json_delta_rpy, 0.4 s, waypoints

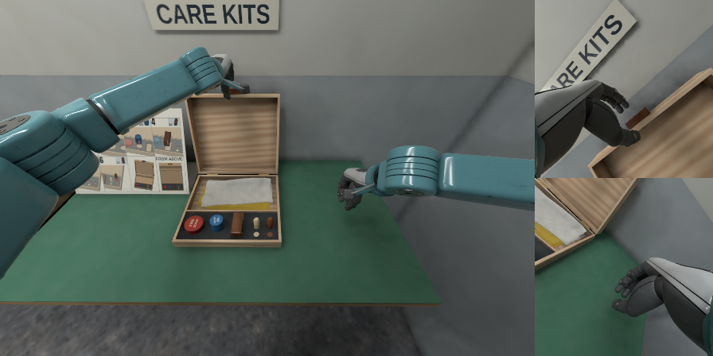R 500 -211 939, 0 0 -100, 100 0 0, 13, tips 15 33 124, 24 60 125, 6 61 125. L 795 118 1137, 61 0 -79, -79 0 -61, 48, tips 15 -15 124, 24 -78 125, 6 -78 125. Base. Head 0 43. Camera 165 0 1334, 74 0 -68, 0 -100 0

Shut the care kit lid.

{"right": {"position": {"x": 0.3, "y": 0.1, "z": 0.1}, "grip": 0.14, "thumb": {"thumb_x": 0.3, "thumb_y": -0.7, "thumb_z": 0.7}, "index": {"index_x": 0.0, "index_y": 0.2, "index_z": 0.1}, "middle": {"middle_x": 0.6, "middle_y": 0.2, "middle_z": 0.1}}, "left": {"position": {"x": 19.2, "y": -0.7, "z": -28.8}, "thumb": {"thumb_x": 0.1, "thumb_y": -0.5, "thumb_z": 0.1}, "index": {"index_x": 0.0, "index_y": -0.4, "index_z": 0.1}, "middle": {"middle_x": 0.0, "middle_y": 0.6, "middle_z": 0.0}}, "base": {"forward": -0.1, "left": 0.1, "turn_left": 0.0}, "head": {"pan": -0.1, "tilt": -0.1}}
